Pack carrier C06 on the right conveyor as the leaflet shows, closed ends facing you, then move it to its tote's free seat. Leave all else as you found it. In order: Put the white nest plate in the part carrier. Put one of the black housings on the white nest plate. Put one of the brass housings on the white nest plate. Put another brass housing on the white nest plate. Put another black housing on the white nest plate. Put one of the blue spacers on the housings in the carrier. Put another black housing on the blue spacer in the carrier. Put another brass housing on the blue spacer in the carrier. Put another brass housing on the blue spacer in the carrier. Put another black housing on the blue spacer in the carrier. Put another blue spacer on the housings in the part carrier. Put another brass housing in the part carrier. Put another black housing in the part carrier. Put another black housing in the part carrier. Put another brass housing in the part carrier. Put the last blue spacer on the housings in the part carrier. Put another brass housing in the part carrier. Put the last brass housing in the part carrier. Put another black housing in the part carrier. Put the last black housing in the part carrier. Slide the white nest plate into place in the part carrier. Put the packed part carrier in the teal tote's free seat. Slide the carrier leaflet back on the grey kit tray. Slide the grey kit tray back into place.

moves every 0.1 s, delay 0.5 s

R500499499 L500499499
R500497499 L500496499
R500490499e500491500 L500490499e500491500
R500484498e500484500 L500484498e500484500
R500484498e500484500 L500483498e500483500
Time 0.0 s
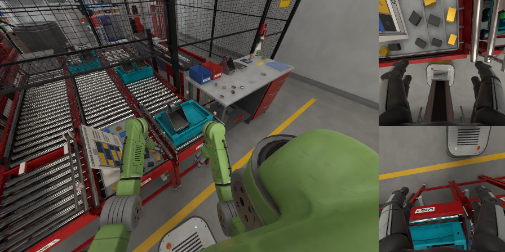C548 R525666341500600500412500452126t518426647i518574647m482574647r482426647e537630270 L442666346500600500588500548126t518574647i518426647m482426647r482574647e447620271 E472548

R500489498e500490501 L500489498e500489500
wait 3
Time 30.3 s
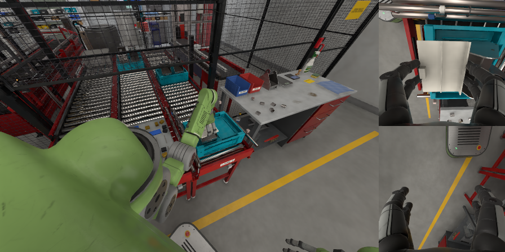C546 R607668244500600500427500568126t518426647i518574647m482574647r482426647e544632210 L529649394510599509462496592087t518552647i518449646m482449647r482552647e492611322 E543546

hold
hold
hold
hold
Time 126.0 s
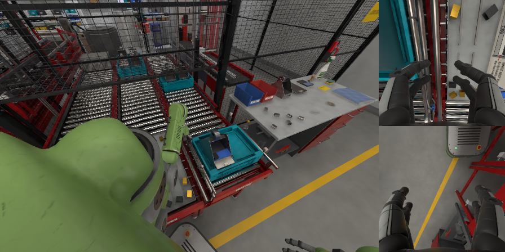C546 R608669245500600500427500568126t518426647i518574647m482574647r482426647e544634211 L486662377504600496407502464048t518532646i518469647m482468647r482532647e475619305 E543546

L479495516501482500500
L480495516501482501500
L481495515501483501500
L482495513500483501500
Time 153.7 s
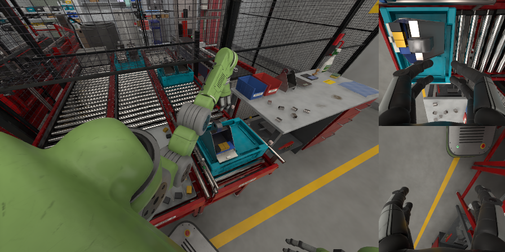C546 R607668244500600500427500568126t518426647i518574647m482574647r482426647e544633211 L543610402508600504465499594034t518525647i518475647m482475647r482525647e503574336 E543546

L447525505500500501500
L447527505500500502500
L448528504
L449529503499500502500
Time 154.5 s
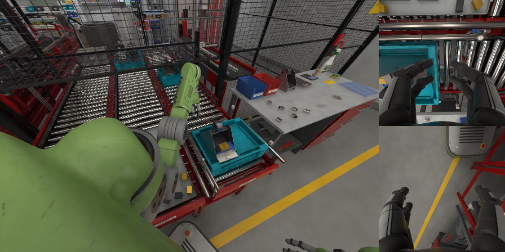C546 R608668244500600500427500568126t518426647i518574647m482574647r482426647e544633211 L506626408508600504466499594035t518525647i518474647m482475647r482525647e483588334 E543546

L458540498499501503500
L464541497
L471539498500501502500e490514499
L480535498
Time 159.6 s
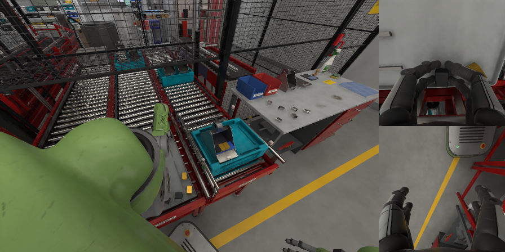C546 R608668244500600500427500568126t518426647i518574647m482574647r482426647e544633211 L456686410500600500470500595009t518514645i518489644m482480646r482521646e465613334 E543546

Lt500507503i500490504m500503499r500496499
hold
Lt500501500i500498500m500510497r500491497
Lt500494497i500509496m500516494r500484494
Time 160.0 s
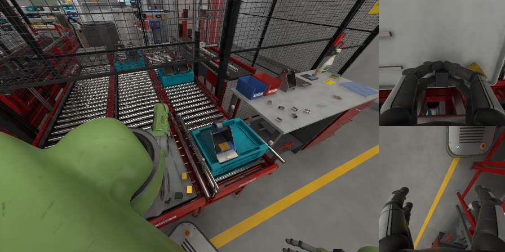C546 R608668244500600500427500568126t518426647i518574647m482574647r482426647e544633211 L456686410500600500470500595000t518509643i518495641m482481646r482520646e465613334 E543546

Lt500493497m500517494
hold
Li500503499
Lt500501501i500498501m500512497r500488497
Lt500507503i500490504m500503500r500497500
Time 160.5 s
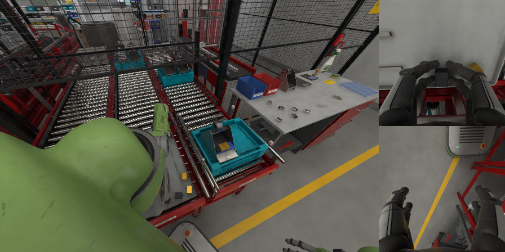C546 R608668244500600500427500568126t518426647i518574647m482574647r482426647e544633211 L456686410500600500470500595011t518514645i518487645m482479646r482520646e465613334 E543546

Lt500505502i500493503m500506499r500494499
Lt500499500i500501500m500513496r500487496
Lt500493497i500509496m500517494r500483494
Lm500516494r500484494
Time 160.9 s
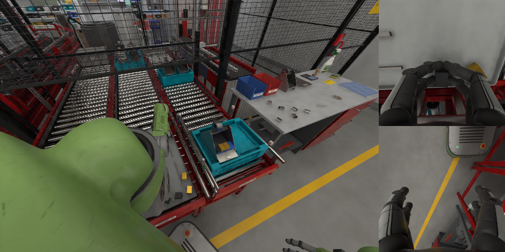C546 R608668244500600500427500568126t518426647i518574647m482574647r482426647e544633211 L456686410500600500470500595000t518509643i518495641m482480646r482520646e465613334 E543546

Li500505498
Lt500499499i500502499
Lt500505502i500493503m500506498r500494498
Lt500507503i500491504m500503499r500497499
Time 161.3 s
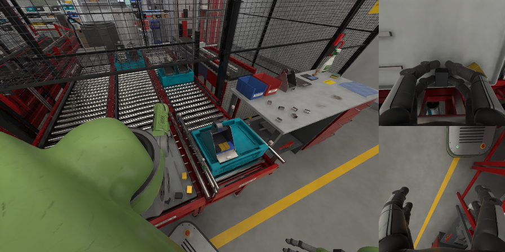C546 R608668244500600500427500568126t518426647i518574647m482574647r482426647e544633211 L456686410500600500470500595009t518513645i518489644m482480647r482520646e465613334 E543546

Lt500504502i500494502m500506498r500494498
Lt500497499i500504498m500513495r500487495
Lt500493497i500510496m500516494r500483494
L500497499m500516494r500484494
L500489499i500505498
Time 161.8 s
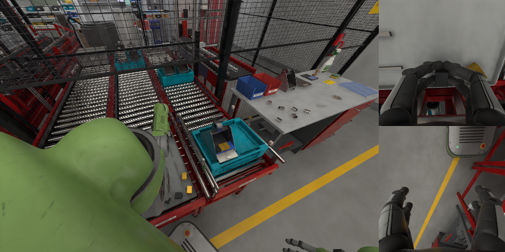C546 R608668244500600500427500568126t518426647i518574647m482574647r482426647e544633211 L456686410500600500470500595002t518511644i518493643m482480646r482520646e465613334 E543546

L500480498i500502499
L498478494500496500500t500505502i500493502m500506498r500494498
L495481491500491500500t500507502i500490503m500504499r500497499
L493486488499483500500t500505501i500494502m500506498r500494498
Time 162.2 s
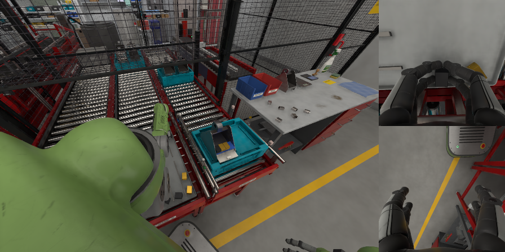C546 R608668244500600500427500568126t518426647i518574647m482574647r482426647e544633211 L456686410500600500470500595000t518509643i518494642m482480646r482520646e465613334 E543546

L491490486499478500500t500497499i500503499m500513496r500487496
L491495485499479500500t500493497i500510496m500516494r500483494
L492499486500483500500
L494503489500489500500t500497499i500505498r500484495
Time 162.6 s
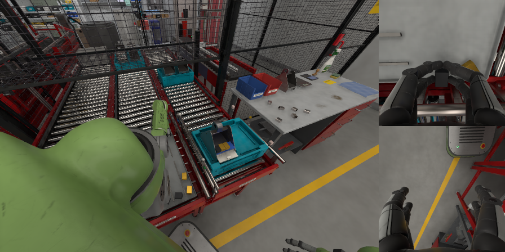C546 R608668244500600500427500568126t518426647i518574647m482574647r482426647e544633210 L455679409500600500468500595000t518509643i518494642m482480646r482520646e465611332 E543546

L497506493500494500500
L499504497t500505502i500493503m500506498r500494498
L500502498t500507503i500490504m500504499r500497499
L500500499t500504502i500494503m500506499r500494499
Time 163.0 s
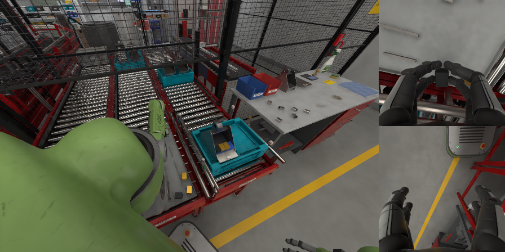C546 R608668244500600500427500568126t518426647i518574647m482574647r482426647e544633211 L452675404500600500442500582002t518510643i518492643m482480646r482520646e464613327 E543546

Lt500497499i500503498m500513496r500487496
Lt500493497i500510495m500516494r500483494
Li500509496m500516494r500484494
Li500505498
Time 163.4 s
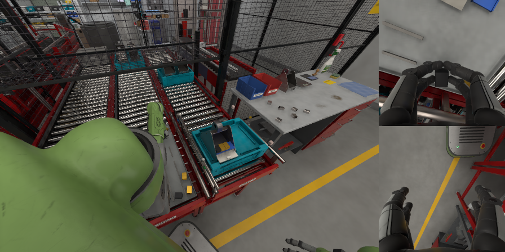C546 R608668245500600500427500568126t518426647i518574647m482574647r482426647e545633211 L450677401500600500433500575002t518511644i518493643m482480646r482520646e463615325 E543546

hold
Lt500505502i500493503m500506498r500494498
Lt500507503i500490504m500503499r500497499
Lt500506502i500492503m500504499r500496499
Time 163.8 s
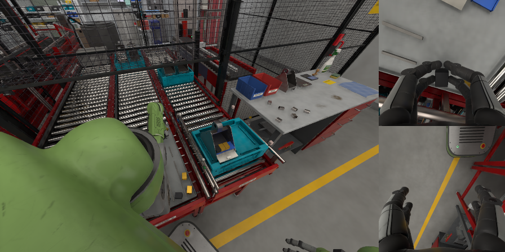C546 R608668245500600500427500568126t518426647i518574647m482574647r482426647e545633211 L450677401500600500433500575000t518509643i518494642m482480646r482520646e463615325 E543546

Lt500498499i500502499m500511496r500489496
Lt500492497i500510496m500516494r500483494
hold
Lr500484495
Lt500499500i500502499
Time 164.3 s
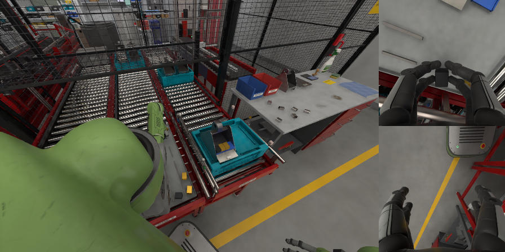C546 R608668245500600500427500568126t518426647i518574647m482574647r482426647e545633211 L450677401500600500434500575009t518514645i518489644m482480646r482521646e463615325 E543546

L500501499t500504502i500495502m500509498r500492498
L500508499500499502500t500507502i500491503m500504499r500497499
L500514499t500506502i500492503r500496499
L501515500500500501500t500499500i500501500m500511497r500489497
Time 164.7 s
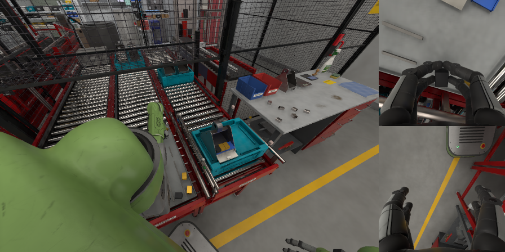C546 R608668245500600500427500568126t518426647i518574647m482574647r482426647e545633211 L450677401500600500434500575000t518508643i518495642m482480646r482520646e463615325 E543546

L500513499t500493497i500509496m500516494r500483494
L500509499r500484494
L500505499t500496498i500506497
Lt500504501i500496502m500509497r500491497
Lt500512503i500485504m500500499r500500499
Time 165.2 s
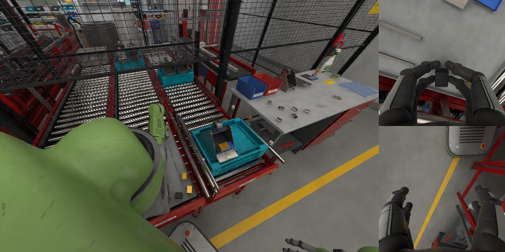C546 R608668245500600500427500568126t518426647i518574647m482574647r482426647e545633211 L450681401498600500433499574010t518514645i518488644m482480646r482521646e464617325 E543546

Lt500516504i500480505m500495501r500505501
Lm500494501r500506501
Lt500507501m500494501r500506501
Lm500497500r500503500
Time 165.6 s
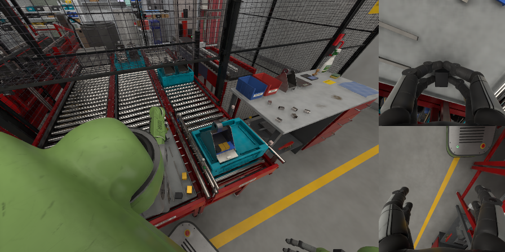C546 R608668244500600500427500568126t518426647i518574647m482574647r482426647e545633211 L450685401498600499433499574000t518508643i518495641m482480646r482520646e464618325 E543546

Lr500501500
L500496498m500501500r500499500
L500489498
L500483499500501500500
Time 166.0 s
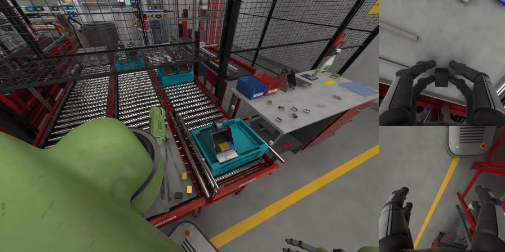C546 R608668245500600500427500568126t518426647i518574647m482574647r482426647e544633211 L450686401498600500433499574025t518521646i518481646m482478646r482522646e464618325 E543546

L500482499500504500500
L500483497500509500500
L501485496500517500500e501490497
L502488496500524500500t500504500i500496500m500496500r500504500
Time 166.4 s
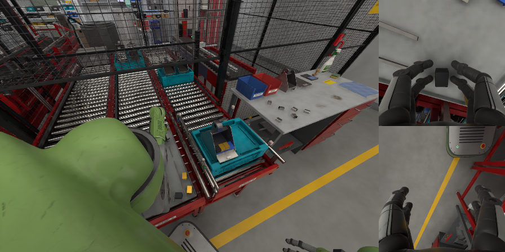C546 R608668245500600500427500568126t518426647i518574647m482574647r482426647e545633211 L450685401498600500433499574035t518525646i518475646m482474646r482526647e464618325 E543546

L503490497500529500500t500506500i500493500m500494500r500506500
L503492498500531499500i500494500m500494500
L504492499500531499500
L504494499500531500500
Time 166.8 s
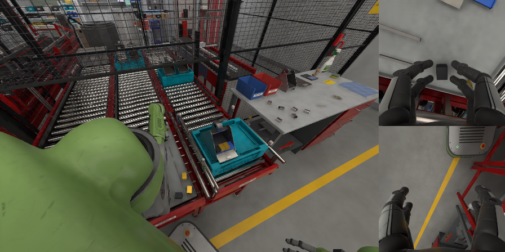C546 R608668245500600500427500568126t518426647i518574647m482574647r482426647e544633211 L450678401498600500438499579035t518525646i518475646m482475647r482525647e464616324 E543546

L505495500500531500500
L505496500499531499500
L505496500499531499500
L505498499500530500500
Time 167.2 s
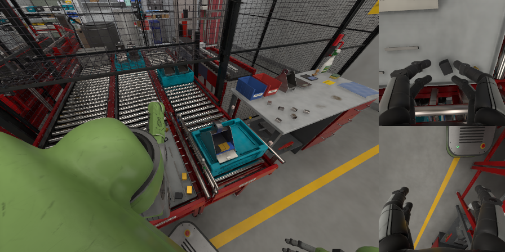C546 R608669245500600500427500568126t518426647i518574647m482574647r482426647e544634211 L451675400499600501476499597045t518530647i518470647m482470647r482530647e464613323 E543546

L504500499500529500500
L504502499500525500500
L504503500500521500500
L503504499500516500500
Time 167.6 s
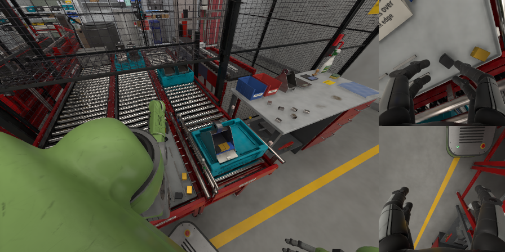C546 R608669245500600500427500568126t518426647i518574647m482574647r482426647e544634211 L453673400499600501518499598047t518531647i518469647m482468647r482531647e465610323 E543546

L502506499500509500500
L501507498500504500500
hold
L499500499
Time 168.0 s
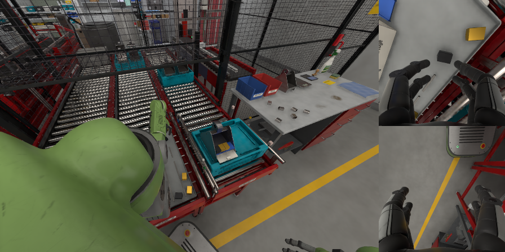C546 R608669245500600500427500568126t518426647i518574647m482574647r482426647e544634211 L455673400500600500562500578047t518531647i518468647m482468647r482531647e465609324 E543546

hold
hold
hold
L500507498
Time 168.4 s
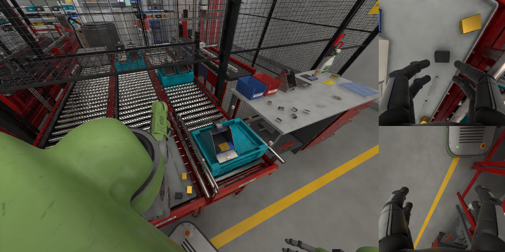C546 R608669245500600500427500568126t518426647i518574647m482574647r482426647e544634211 L456676400500600499574500567047t518531647i518468647m482468647r482531647e466609324 E543546

L500515498e500505500
L500519499e500505500
L500519499e500506501
L500515499
L500508499t500497500i500503500m500503500r500497500
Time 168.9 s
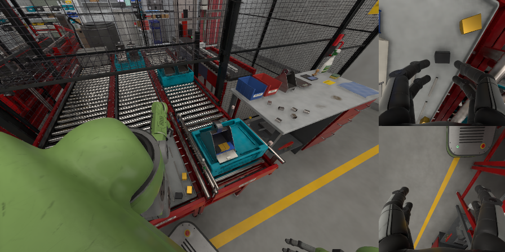C546 R608669245500600500427500568126t518426647i518574647m482574647r482426647e544634211 L456676400500600500574500567047t518531647i518468647m482468647r482531647e466610324 E543546

L500503499t500492500i500508500m500509500r500494500
Lt500493500i500510500m500510500
Li500505500m500505500r500494500
Lt501500500i500499500m500504500r500494500
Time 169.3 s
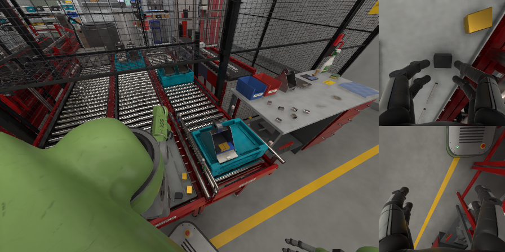C546 R608669245500600500427500568126t518426647i518574647m482574647r482426647e544633211 L456684400500600499574501567047t518531647i518468647m482468647r482531647e466612325 E543546

Lt500497499i500504499m500504499r500495499
L500497499t500495499i500507498m500506498r500495498
L500486499t500494499i500509498m500506498r500495498
L501473499501499499500
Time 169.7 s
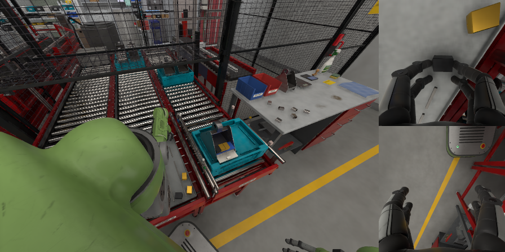C546 R608668244500600500427500568126t518426647i518574647m482574647r482426647e544633211 L456687400500600500574500567036t518526647i518474647m482475647r482527647e466613325 E543546

L505462500501497499500t500495499i500508498
L511454501500495499500
L518449504500492499500m500501500
L525448507501489498500
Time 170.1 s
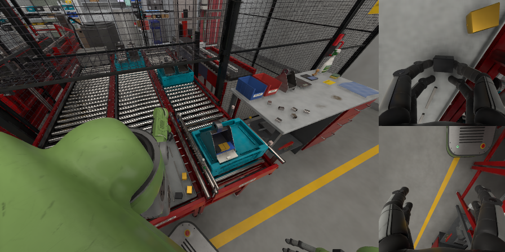C546 R608668244500600500427500568126t518426647i518574647m482574647r482426647e544633211 L456687400500600500574500567033t518524646i518475647m482480646r482521646e466613325 E543546

L530448508501487498500
L533449508501486498500
L536452507501485498500
L539456505501485498500
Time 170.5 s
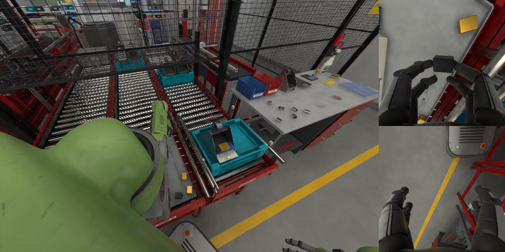C546 R608668245500600500427500568126t518426647i518574647m482574647r482426647e545633211 L458671401501600501571498570031t518523646i518476647m482484645r482518645e466607324 E543546

L544460502501484498500
L547462500501483498500
L550466499501483499500
L552470498501483499500
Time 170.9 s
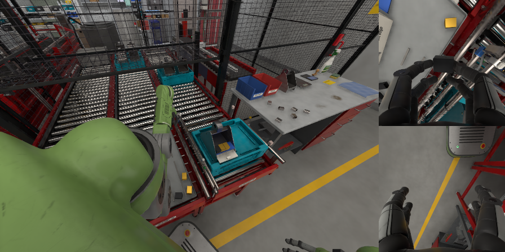C546 R608668245500600500427500568126t518426647i518574647m482574647r482426647e544633211 L471649405503600504557495582031t518523646i518476647m482484645r482518645e470599326 E543546

L553473496501483499500
L554475495500483500500
L555478493500483500500
L556481491500483499500
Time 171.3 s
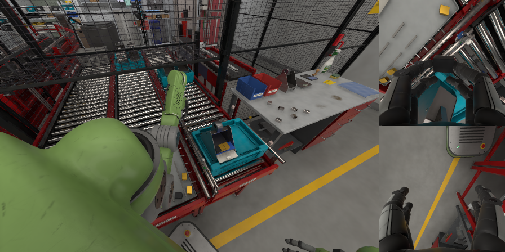C546 R608668244500600500427500568126t518426647i518574647m482574647r482426647e544633211 L490631407504600507535492594031t518523646i518476647m482484645r482518645e478591329 E543546

L556483488500484499500e530486502
L556486484500484500500
L553492477500485500500
L549499471499486499500
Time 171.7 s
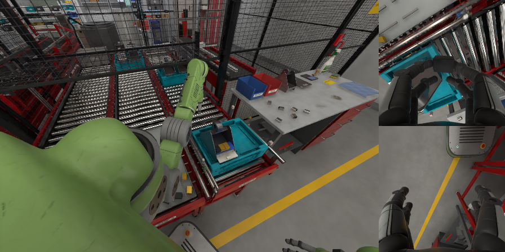C546 R608669244500600500427500568126t518426647i518574647m482574647r482426647e544633211 L513619406502600509509491599031t518523646i518476647m482484645r482518645e489585332 E543546

L541507464498489499500
L531516458498492499500
L521525454497495499500e504521474
L514531454497498499500e498522473
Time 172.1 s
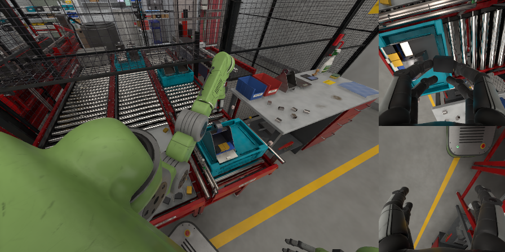C546 R607669244500600500427500568126t518426647i518574647m482574647r482426647e544634210 L538612401500600509483492598031t518523646i518476647m482484645r482518645e503579333 E543546

L509535460497499499500e496523476
L507536467497499500500e496522481
L505534477497499500500e497519487
L502530487
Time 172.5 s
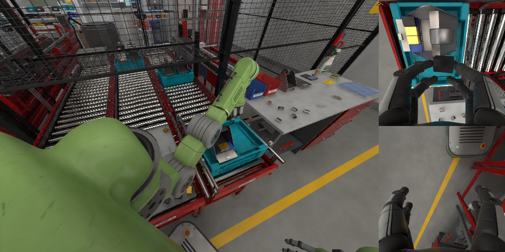C546 R607669244500600500427500568126t518426647i518574647m482574647r482426647e543634210 L557616386499600506466494594031t518523646i518476647m482484645r482518645e512582327 E543546

L500522494
L499514497
L499507499
L499502499
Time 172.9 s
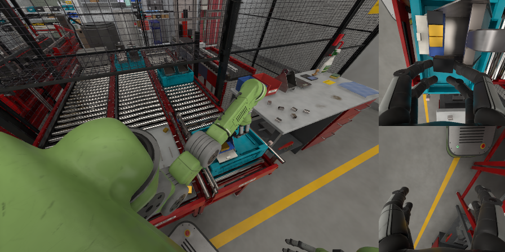C545 R607669245500600500427500568126t518426647i518574647m482574647r482426647e544633211 L563630369500600503463497593031t518523646i518476647m482484645r482518645e510592316 E543546

hold
hold
L499499500
hold
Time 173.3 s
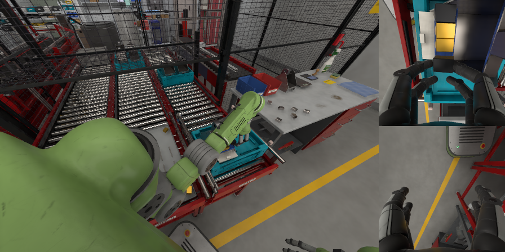C546 R607668244500600500427500568126t518426647i518574647m482574647r482426647e544633211 L563639365500600501463499593031t518523646i518476647m482484645r482518645e509598313 E543546

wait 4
L498500500
hold
hold
hold
L499501499500501500500
L499503500
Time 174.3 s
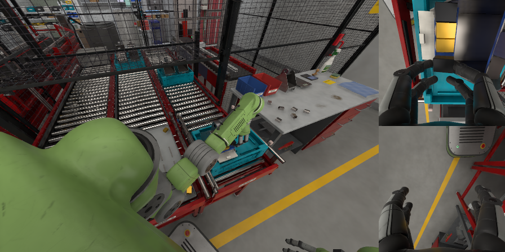C546 R607668244500600500427500568126t518426647i518574647m482574647r482426647e544633211 L563641365500600501463499593031t518523646i518476647m482484645r482518645e509599313 E543546

L499506500
L499507499
L499508499
L499508499
L499508499
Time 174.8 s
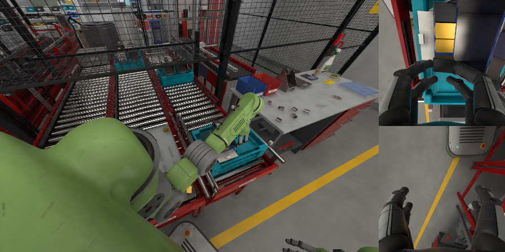C546 R607668244500600500427500568126t518426647i518574647m482574647r482426647e544633211 L563641365500600501463499593031t518523646i518476647m482484645r482518645e509599313 E543546

L499507499
L499505500i499508498
L499503500t500497499i499506499
Lt500499500i500502500
